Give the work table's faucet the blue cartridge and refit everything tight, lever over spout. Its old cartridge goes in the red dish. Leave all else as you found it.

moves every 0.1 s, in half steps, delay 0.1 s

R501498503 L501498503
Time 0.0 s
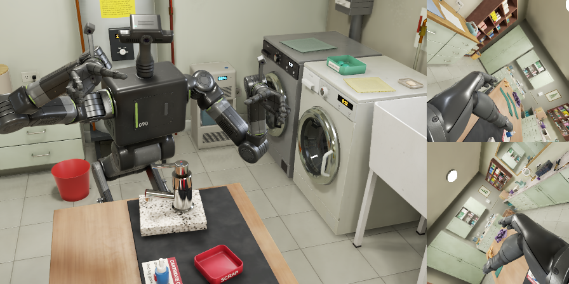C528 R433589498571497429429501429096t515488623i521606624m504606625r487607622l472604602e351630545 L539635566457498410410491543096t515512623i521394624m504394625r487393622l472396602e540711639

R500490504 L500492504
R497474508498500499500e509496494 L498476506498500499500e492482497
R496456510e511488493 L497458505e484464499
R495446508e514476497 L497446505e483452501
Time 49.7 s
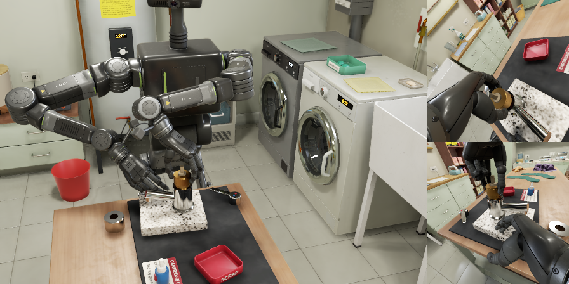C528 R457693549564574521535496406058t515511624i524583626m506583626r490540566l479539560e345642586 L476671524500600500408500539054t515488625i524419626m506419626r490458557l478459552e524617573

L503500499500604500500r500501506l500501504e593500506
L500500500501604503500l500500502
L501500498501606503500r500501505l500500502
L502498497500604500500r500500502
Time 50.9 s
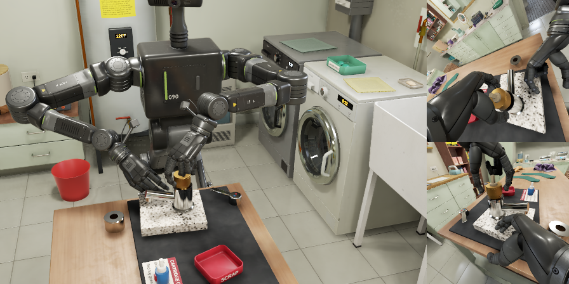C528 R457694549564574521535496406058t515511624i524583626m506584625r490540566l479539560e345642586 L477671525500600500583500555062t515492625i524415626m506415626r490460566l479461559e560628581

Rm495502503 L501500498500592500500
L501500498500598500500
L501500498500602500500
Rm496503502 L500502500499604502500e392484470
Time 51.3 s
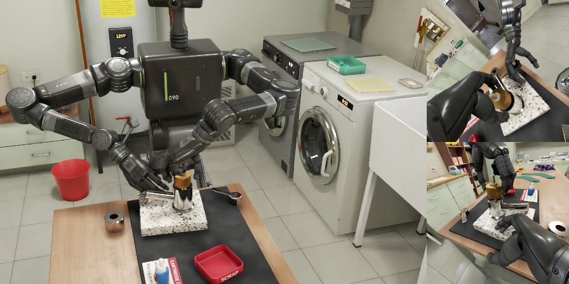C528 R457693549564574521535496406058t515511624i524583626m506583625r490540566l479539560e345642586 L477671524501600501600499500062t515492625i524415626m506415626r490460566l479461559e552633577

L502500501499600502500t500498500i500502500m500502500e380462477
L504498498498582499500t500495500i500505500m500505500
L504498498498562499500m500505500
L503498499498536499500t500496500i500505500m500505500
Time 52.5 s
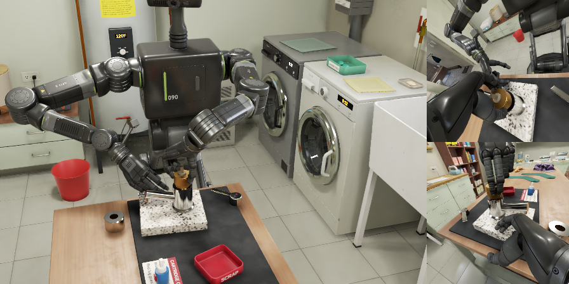C528 R457694549564574521535496406058t515511624i524583626m506584625r490540566l479539560e345642586 L476671524500600500583500444043t514483624i524425625m506425625r490460565l479461558e533629572

L503498499499396502500t503478495i498514497m499514496r500500497e610484531
L503498499499398502500r500500497l500500498
Rm495503502 L503498499499406502500t504478495r500500497l500500498e560444528
L503498499499412502500e538428526
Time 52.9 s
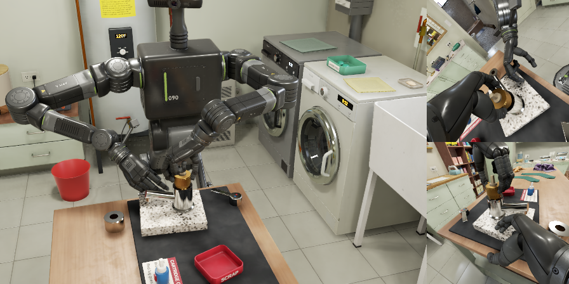C528 R457694549564574521535496406058t515511624i524583626m506584625r490540566l479539560e345642586 L476671524501600500599499513042t514482624i524425625m506426625r491460561l479461555e555626578

L503498499499418502500t503477495r500499497l500499498
L503498499501422503500e498420518
L502498501501424503500
L502500501500426500500r499499499l500499499e477458502
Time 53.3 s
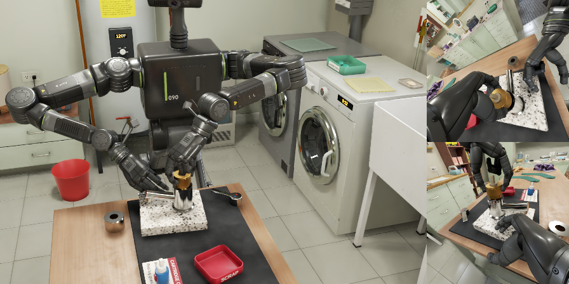C528 R457693549564574521535496406058t515511624i524583626m506583625r490540566l479539560e345642586 L476671524500600501574499567042t515483624i523425625m506426625r491459558l479460552e559610582

Rm495503501 L502500501500424500500e480504490
L502500501500414500500e467514481
L502500501500404500500r500499499l500499499
Rm495502502 L502500501500396500500
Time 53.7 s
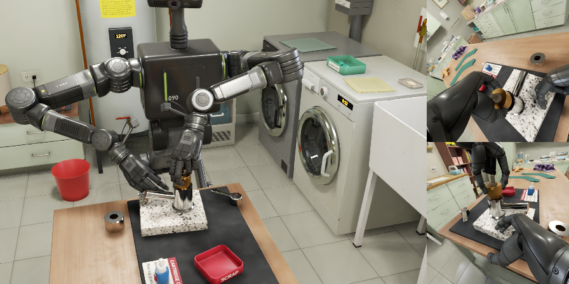C528 R457694549564574521535496406058t515511624i524583626m506584625r490540566l479539560e345642586 L477671524500600501527499596042t515482624i523425625m506426625r490459557l478459552e554607581

L500500500501392498500
L500500500499394497500e412532471
L500500500499394497500e416572468
Rm495502502 L503502499500394500500
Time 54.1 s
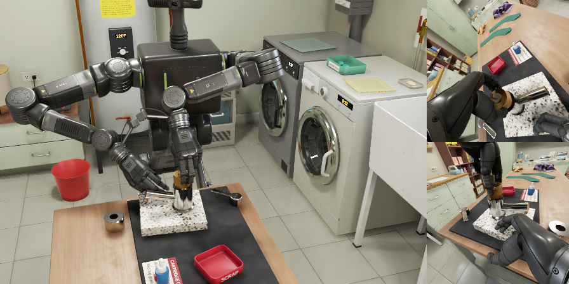C528 R457694549564574521535496406058t515511624i524583626m506584625r490540566l479539560e345642586 L476671524500600500453500588042t516483624i523425625m505427625r490458556l478458551e537608576

L503502499502394501500t501479495i499512498m501511497r500499500
L500500500501408498500t500490499i500505499m500505499
Rm495502503 L500500500501430498500t500499500i500499500m500499500r500501500
L500500500500458500500t501501500i500498500m499499500r500501500e460504503
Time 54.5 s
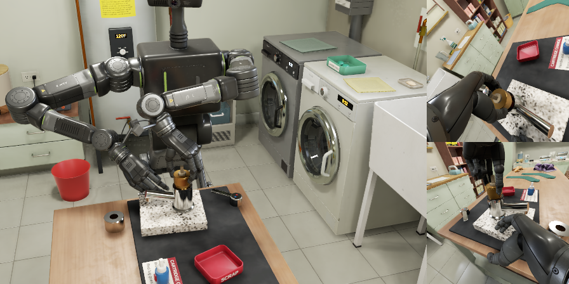C528 R457694549564574521535496406058t515511624i524583626m506584625r490540566l479539560e345642586 L477671524500600500406500534043t515484624i523426625m506427625r490457556l478458551e520618573

Lt501501500i500498500m500499500
Lt501502500i500498500m500498500
Lt500504500i500497500m500496500
Lt500507500i500493500m500491500r500500503l500502504
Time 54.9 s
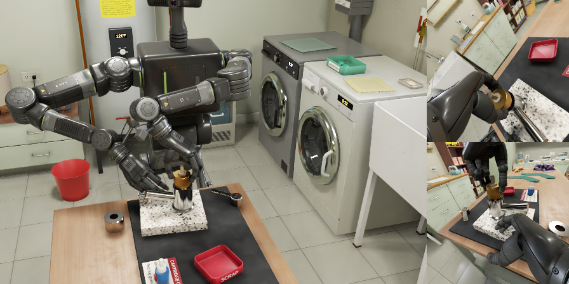C528 R457693549564574521535496406058t515511624i524583626m506583626r490540566l479539560e345642586 L476671524500600500401500516047t516485624i524423625m505424625r490458556l478458551e516619573

Lt499505500r500501503l500501503
Li500496500m501496500r500501507l501502505
Rm495502501 Lm501499500l500500503
Ll500500503
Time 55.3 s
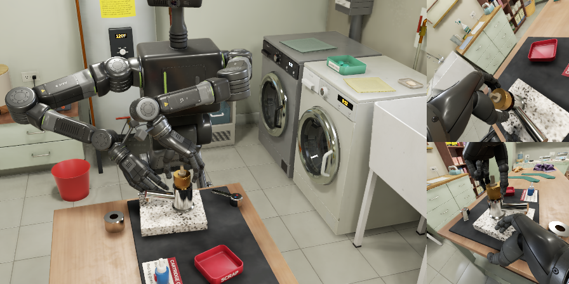C528 R457693549564574521535496406058t515511624i524583626m506583626r490540566l479539560e345642586 L476671524500600500401500516061t515491625i524416625m506416625r490459560l478460555e515619573

Lr500500502l500500502
Lr500500502
Ll500500501
Ll500500501
hold
Rm496502502 Ll501501501
L503500499500516500500
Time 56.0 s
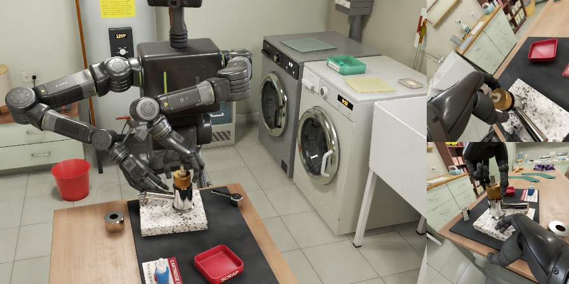C528 R457694549564574521535496406058t515511624i524583626m506584625r490540566l479539560e345642586 L476671524500600500401500517061t515492624i524416625m506416625r490459566l478460559e515619573

L503500499500538500500
L504500498500568500500
L503498499500590500500
L503498499502600501500e591496505
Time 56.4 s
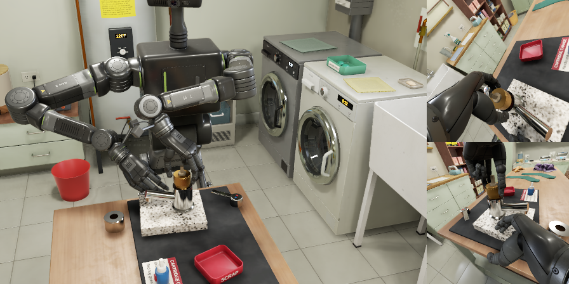C528 R457694549564574521535496406058t515511624i524583626m506584625r490540566l479539560e345642586 L476671524500600500409500542061t515492624i524416625m506416625r490459566l479461559e522617573

L503500499502602501500
L503500499500604500500
Rm495502502 L503498499499606502500
L503500499501604503500
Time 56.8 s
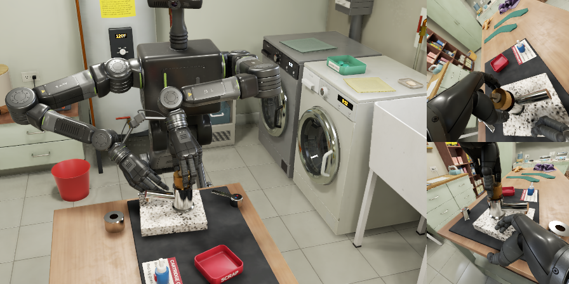C528 R457694549564574521535496406058t515511624i524583626m506584625r490540566l479539560e345642586 L476671524500600500463500593061t515492624i524416625m506416625r490459566l479461559e542617575

L501500498500604500500e578520526
L501500498500600500500
L501500498501594503500
L502500497501590503500
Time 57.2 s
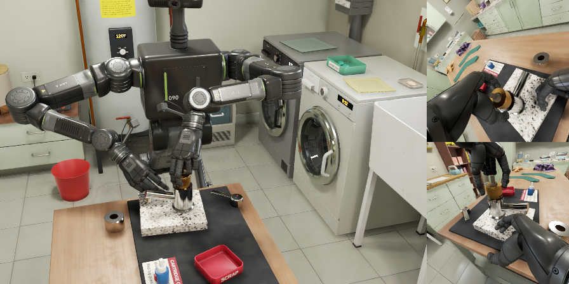C528 R457693549564574521535496406058t515511624i524583626m506583625r490540566l479539560e345642586 L476671525501600500537499593061t515492624i524416625m506416625r490459566l479461559e558621580

L504500498499588502500
L504502498500586500500
L504502498500588500500
L501500498500590500500
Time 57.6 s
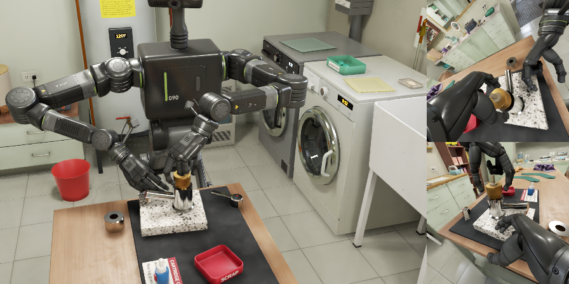C528 R457694549564574521535496406058t515511624i524583626m506584625r490540566l479539560e345642586 L477671525501600500585499552061t515492624i524416625m506416625r490459566l479461559e561628581

L501500498500596500500e438516475
Rm496502502 L501500498500602500500
L501500498500604500500e396486470
L500502500500602500500t500499500i500501500m500501500e378466473
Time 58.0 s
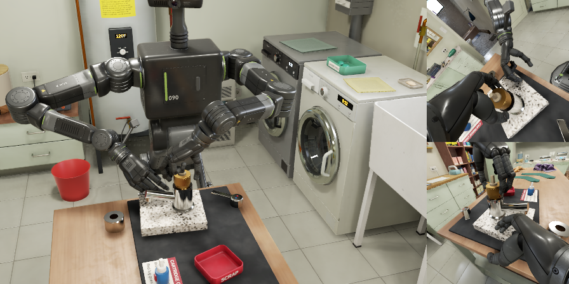C528 R457694549564574521535496406058t515511624i524583626m506583625r490540566l479539560e345642586 L477671524501600500599499486061t515492624i524416625m506416625r490459566l479461559e548633576

L501498498500586500500t500495500i500505500m500505500
L503496499500568500500
L504500500500542500500t500495500i500505500m500505500
Lt500496500i500505500m500505500
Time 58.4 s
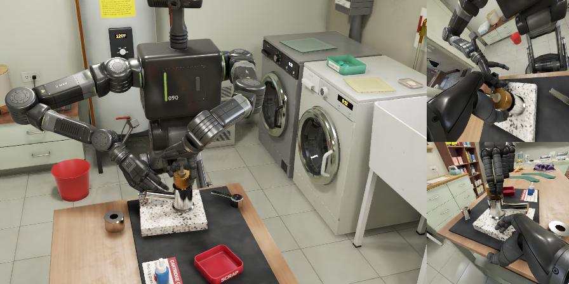C528 R457694549564574521535496406058t515511624i524583626m507583625r490540566l479539560e345642586 L476671524499600501572501430054t515488624i524420625m506419626r490459566l479461559e524628572

Lt500496500i500505500m500505500
Rm495502502 Lt500496500i500505500m500505500
L504500498498484499500t500501500i500502500m500502500
L502500497498462499500t500494499i500503500m500503499e568502498
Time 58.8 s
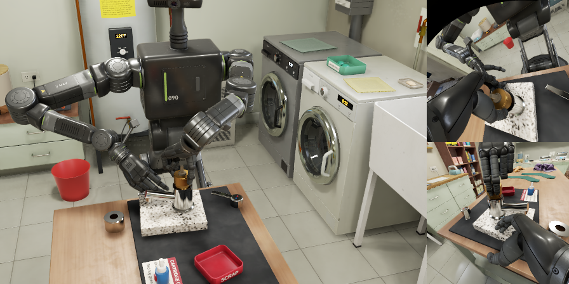C528 R457694549564574521535496406058t515511624i524583626m506583625r490540566l479539560e345642586 L476671524499600501566501425046t515485625i524424625m506424626r490459566l479461559e520627572

L504500498500436500500t501484498i499507499m500507498r500500497l500500498
L506500499500416500500t501476495i499511498m500511496
L504500500500402500500r500500497l501500497e625498527
L503498499500396500500t501477495i499514497m499513496r500500497
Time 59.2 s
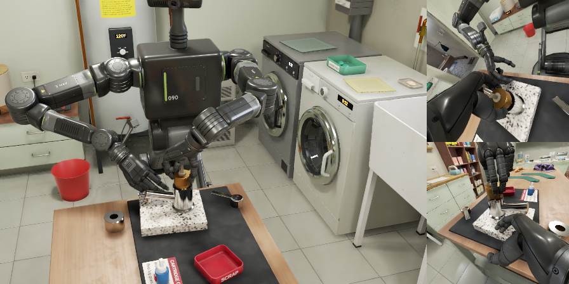C528 R457694549564574521535496406058t515511624i524583626m506583625r490540566l479539560e345642586 L476671524501600500591499459043t515482624i524425626m506425625r490459563l479461558e539629573

L503498499501394503500l501499498e592466534
L503498499500404504500r500500497l500500498e565444532
L502498501499410502500
L502498501499418502500t502477495r500500497l500500498
